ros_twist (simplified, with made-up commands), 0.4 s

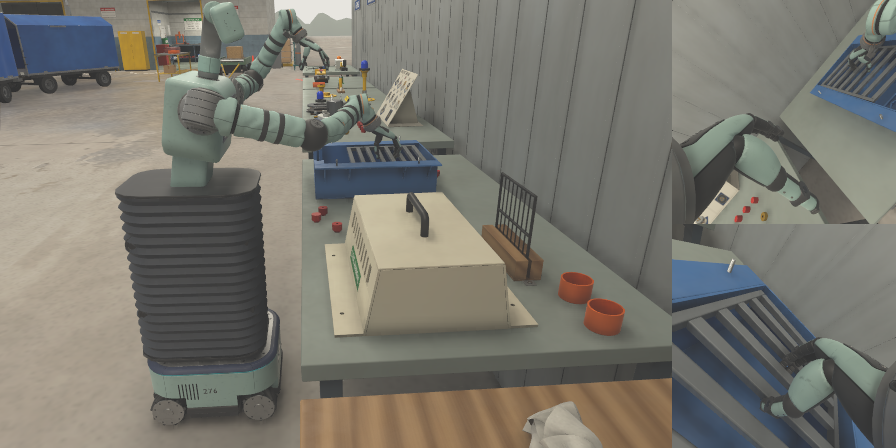R 638 90 107, 1 5 -100, 100 1 1, 43, tips 13 11 104, 18 67 105, 4 67 105. L 402 451 382, 0 0 -100, -100 9 0, 81, tips 13 10 103, 18 -89 104, 3 -90 105. Base. Camera 370 -1541 507, 5 93 -37, 100 -6 -2

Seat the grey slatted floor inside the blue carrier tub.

right_twist: {linear: {x: 0.022, y: 0.005, z: -0.116}, angular: {x: -0.17, y: 0.00, z: 0.00}}
right_gripper: {position: 0.028}
right_thumb: {thumb_x: 0.000, thumb_y: 0.000, thumb_z: 0.000}
right_index: {index_x: 0.000, index_y: 0.000, index_z: 0.000}
right_middle: {middle_x: 0.000, middle_y: 0.000, middle_z: 0.000}
left_twist: {linear: {x: 0.000, y: 0.000, z: 0.000}, angular: {x: 0.00, y: 0.00, z: 0.00}}
left_gripper: {position: 0.081}
left_thumb: {thumb_x: 0.000, thumb_y: 0.000, thumb_z: 0.000}
left_index: {index_x: 0.000, index_y: 0.000, index_z: 0.000}
left_middle: {middle_x: 0.000, middle_y: 0.000, middle_z: 0.000}
cmd_vel: {linear: {x: 0.000, y: 0.000}, angular: {z: 0.000}}
